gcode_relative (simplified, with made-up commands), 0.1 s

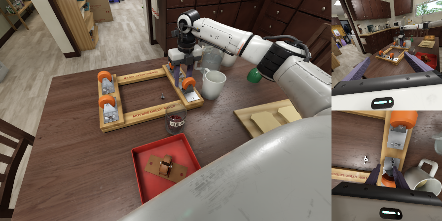R 560 -357 78, 0 0 -100, -16 -99 0, 46. L 434 345 309, 48 -86 -17, -87 -48 -1, 128. Base. Head -29 50. Camera 137 -37 504, 56 -30 -77, -48 -88 0

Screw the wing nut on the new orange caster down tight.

T1 G91 G1 X2.1 Y5.6 Z-0.3
